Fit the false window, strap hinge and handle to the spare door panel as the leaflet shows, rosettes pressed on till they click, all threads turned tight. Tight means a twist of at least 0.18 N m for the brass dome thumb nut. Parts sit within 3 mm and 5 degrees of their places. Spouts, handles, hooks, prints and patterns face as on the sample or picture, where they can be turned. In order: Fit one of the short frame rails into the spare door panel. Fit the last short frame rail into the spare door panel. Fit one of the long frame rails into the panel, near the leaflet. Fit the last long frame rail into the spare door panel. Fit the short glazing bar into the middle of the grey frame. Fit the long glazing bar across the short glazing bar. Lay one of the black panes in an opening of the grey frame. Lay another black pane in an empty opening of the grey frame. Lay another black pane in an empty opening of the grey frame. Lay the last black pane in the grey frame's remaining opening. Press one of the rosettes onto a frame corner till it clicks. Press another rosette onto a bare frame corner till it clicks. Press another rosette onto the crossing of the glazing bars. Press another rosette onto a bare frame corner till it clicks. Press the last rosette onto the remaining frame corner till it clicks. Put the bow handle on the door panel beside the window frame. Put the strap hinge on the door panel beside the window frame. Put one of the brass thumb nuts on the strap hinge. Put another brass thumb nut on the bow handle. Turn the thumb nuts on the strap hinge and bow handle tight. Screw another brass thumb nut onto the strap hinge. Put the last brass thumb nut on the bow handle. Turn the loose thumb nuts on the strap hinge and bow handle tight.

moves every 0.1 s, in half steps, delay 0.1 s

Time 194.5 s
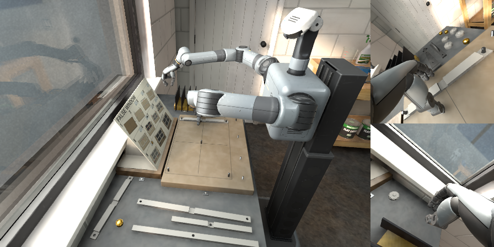C535 R472647582500600500401500514019t517529624i525564625m506564624r487540567e586599579 L519675517501600501481501402076t517500623i528407625m506407625r483407621e521590413

L501464499
L502454483500496500500e500462479
L505460453500488500500e502444459
L506472425500480500500e506436436
L503480406500476500500e510448417
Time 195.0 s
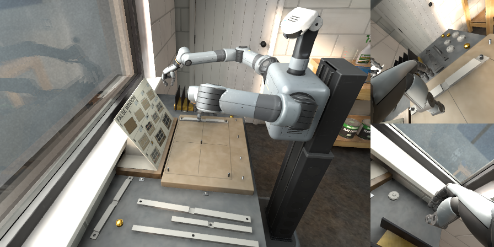C535 R472647582500600500401500514019t517529624i525564625m506564624r487540567e586600579 L520666510500600501487501401076t517500623i528407625m506407625r483407621e521578403

L500484398500474500500
L497486395500472500500
L491488396499472499500
L486490396499472499500
L482492398500472500500
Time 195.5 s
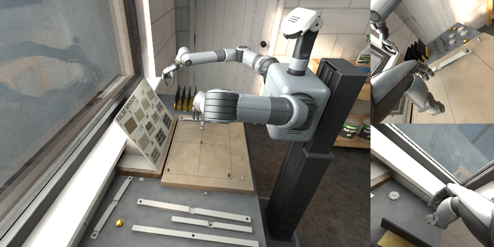C535 R471647582500600500401500513019t517529624i525564625m506564624r487540567e586599579 L519662482500600502513502401076t517500623i528407625m506407625r483407621e528576373

L476492398500472500500
L469492400499472499500e558488418
L465492401499472499500e561484429
L461490403499474499500
L458490406497474500500
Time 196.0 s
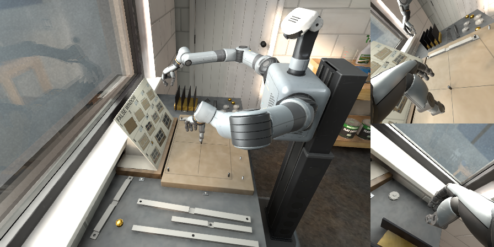C535 R472646582500600500401500514019t517529624i525564625m506564624r487540567e586599579 L511659454500600502540502408076t517500623i528407625m506407625r483407621e544575350

L454492408499474501500
L448492408500474500500
L444492410499474499500
L441490413497474500500
L440492417499476501500
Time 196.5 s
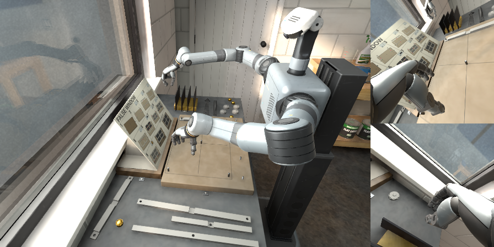C535 R472646582500600500401500514019t517529624i525564625m506564624r487540567e586599579 L497657428499600501561502421076t517500623i528407625m506407625r483407621e559574339

L437492417500476500500
L436492419500476500500e514494496
L430490419499476501500e504494501
L426494423499476501500e497494503
L427504426500476500500e486500506
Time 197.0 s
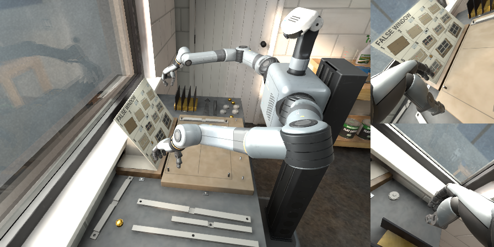C535 R472646582500600500401500514019t517529624i525564625m506564624r487540567e586599579 L479655405499600501578502437076t517500623i528407625m506407625r483407621e563573338

L427514429500478500500
L427520429497478500500
L423522431497478500500
L423522433499480501500
L423526436500480503500
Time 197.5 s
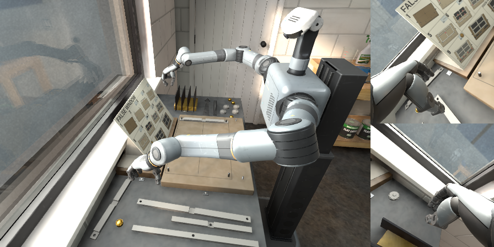C535 R472646582500600501401500514019t517529624i525564625m506564624r487540567e586599579 L458659386499600500589501455076t517500623i528407625m506407625r483407621e554575342

L423532439500480503500
L436536451499484501500e454520531
L456536468499490501500
L475534483
L491534492500498500500
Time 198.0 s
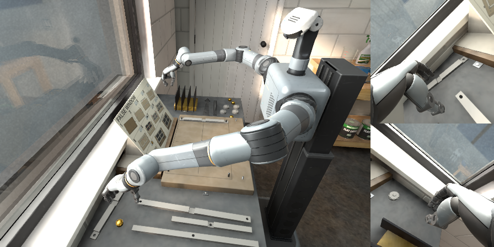C535 R471647582500600501401500514019t517529624i525564625m506564624r487540567e586599579 L442669373499600500595501468076t517500623i528407625m506407625r483407621e543581348

L499532499
L500532500
L500526500499500501500
L500512500
hold
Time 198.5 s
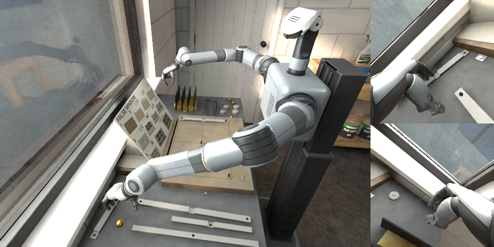C535 R471647582500600500401500514019t517529624i525564625m506564624r487540567e586599579 L441677372498600500595501469076t517500623i528407625m506407625r483407621e541585350

hold
hold
hold
hold
L501500499
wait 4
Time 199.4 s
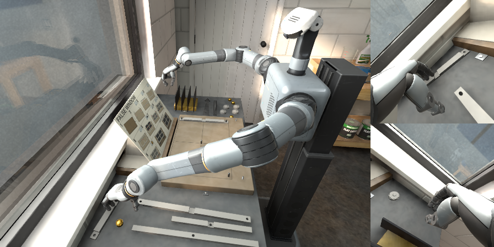C535 R472647582500600500401500514019t517529624i525564625m506564624r487540567e586599579 L441677372498600500595502469076t517500623i528407625m506407625r483407621e541585350

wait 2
L490504499
L479508500
L473512503
L473512503501500499500
L476510503
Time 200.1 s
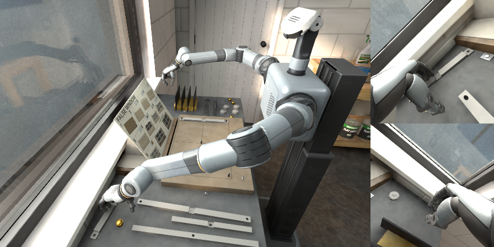C535 R471647582500600501401500514019t517529624i525564625m506564624r487540567e586599579 L436679372499600500595501469076t517500623i528407625m506407625r483407621e538589353

L477510501
L480510501
L483512501
L487512502
L493512502m500499500
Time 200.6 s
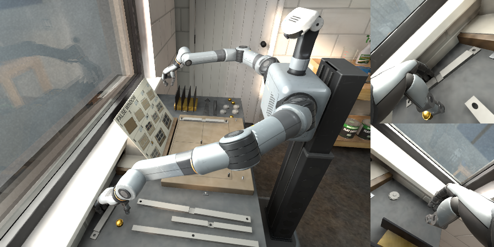C535 R472646582500600501401500513019t517529624i525564625m506564624r487540567e586599579 L432683372499600501595501469076t517500623i528407625m506408625r483407621e534595357

L497512503
L500512500
L501506499
hold
hold
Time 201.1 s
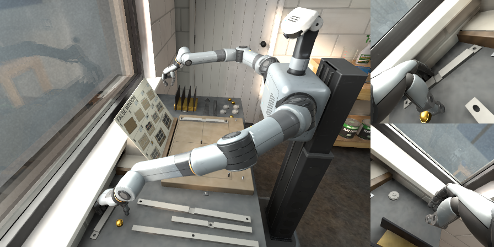C535 R472646582500600500401500514019t517529624i525564625m506564624r487540567e586599579 L431684373499600500595501469076t517500623i528407625m506407625r483407621e534596357

hold
R499500499 L501504499500498500500t500494500i500504500m500505500r500505500
hold
Lr500505500
R500500500 Lt500494500i500504500m500505500r500505500
Lt500494500i500504500m500505500r500505500
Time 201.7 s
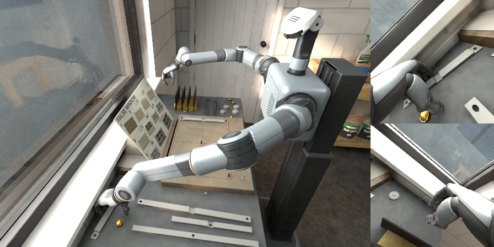C535 R472646582500600500401500514019t517529624i525564625m506564624r487540567e586599579 L431684372499600500595501469069t517497623i527411625m506411625r484412621e534596357

Lt500494500i500504500m500505500r500505500
Lt500494501i500504500m500505500r500505500
Lt500494501i500504500m500505500r500505500
Lt500494500i500504500m500505500r500505500
Lt500496500i500504500m500505500r500505500
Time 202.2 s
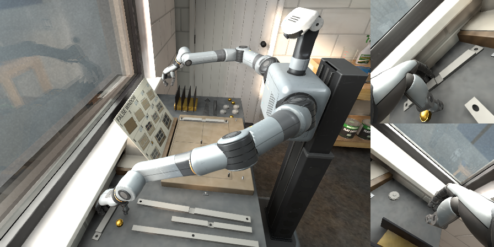C535 R472646582500600500401500513019t517529624i525564625m506564624r487540567e586599579 L432684372499600500595501470059t517493624i527417625m506418625r484420621e534596357

Lt500496500i500505500m500505500r500505500
Lt500495500i500505500m500505500r500505500
Li500505500m500505500r500505500
Lt500494500i499505500m500505500r500505500
Lt500494500i499506500m500505500r500505500
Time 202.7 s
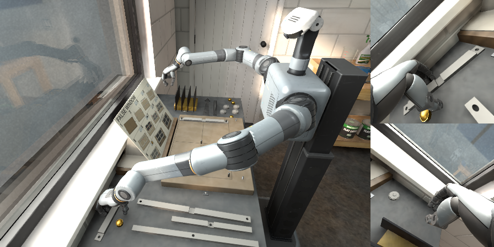C535 R472646582500600500401500514019t517529624i525564625m506564624r487540567e586599579 L432684372499600500595501470050t516491624i526424625m506426625r485428621e534596357

Lt500494500i499506500m500505500r500505500
Lt500494500i499506500m500505500r500505500
Lt501493500i499506500m500505500r500505500
Lt501493500i499507500m500505500r500505500
Lt501493500i499507500m500505500r500505500
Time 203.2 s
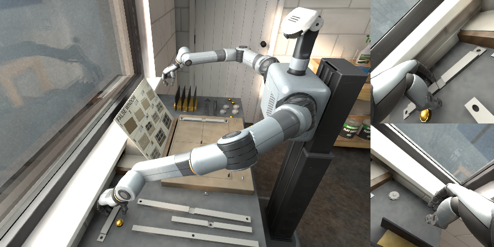C535 R472646582500600500401500514019t517529624i525564625m506564624r487540567e586599579 L431684373499600500595501470038t516487624i525432625m506433625r486435621e534596357

Lt500493500i499507500m500505500r500505500
Lt500493500i499507499m500506500r500505500
Lt500492500i499508499m500506500r500505500
Lt500492500i499507500m500506500r500505500
Lt500491500i500504500m500506500r500505500
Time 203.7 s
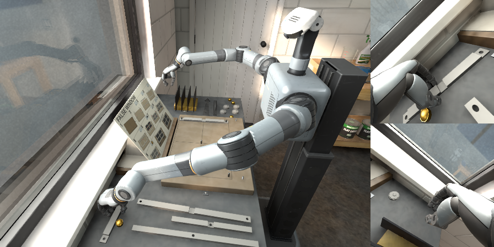C535 R472646582500600500401500514019t517529624i525564625m506564624r487540567e586599579 L432684373499600500595501470023t516482624i524442625m506442625r487443621e534596357

Lt500496499i500500499m500506499r500505500
Lt501488498i499507498m500502499r501506500
Lt502476494i499513495m500504497
Lt504464490i498519493m500507496r500505498
Lt504462488i498519492m500508496r500506497
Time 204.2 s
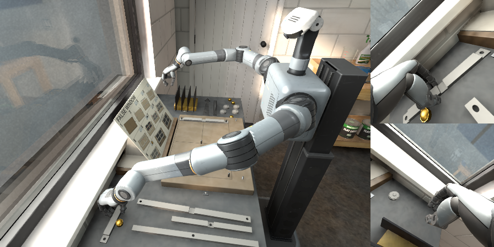C535 R472646582500600500401500514019t517529624i525564625m506564624r487540567e586599579 L432684373499600500595501470018t516480624i524445625m506446624r487448622e534596357

Lt504462487i498520491m500508496
Lt504463488
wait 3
L500494500e499490501
L500484500e501484499
L499474499e504482496
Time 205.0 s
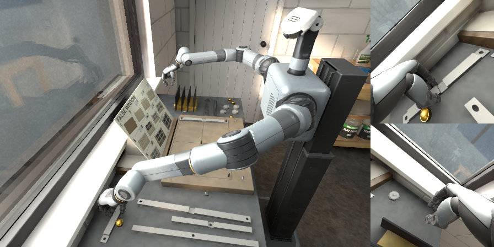C535 R471647582500600500401500514019t517529624i525564625m506564624r487540567e586599579 L431683373499600500595501469018t517480624i524444625m506446624r487448622e534594357

L504472498
L514474499
L521478497
L525480496
L525480496
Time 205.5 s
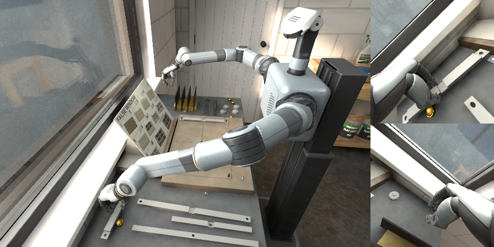C535 R472647582500600500401500514019t517529624i525564625m506564624r487540567e586599579 L435676372499600500595501469018t517480624i524444625m506446624r487448622e538588353

L517482499
L506478500500502500500
L501458501
L503430503501504499500
L510408507501510499500e523464486
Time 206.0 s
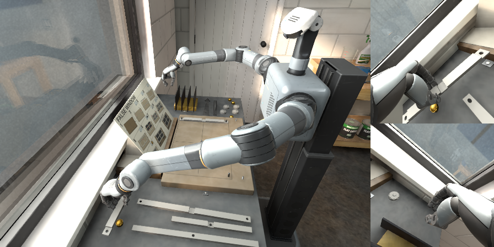C535 R471647582500600500401500514019t517529624i525564625m506564624r487540567e586599579 L437666372499600501595501468018t517480624i524444625m506446624r487448622e542583350

L517398508500516500500e530460484
L522400512500520500500
L525410514500524500500
L528444517500530500500
L531480520500534497500
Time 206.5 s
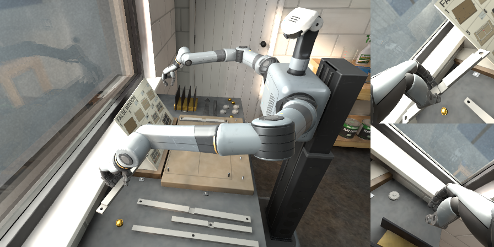C535 R472646582500600500401500514019t517529624i525564625m506564624r487540567e586599579 L443642375498600501586502449018t517480624i524444625m506446624r487448622e550575345

L535504521500536497500
L538512523500536500500
L540514525500536500500
L541514523501536499500
L545516524501536499500
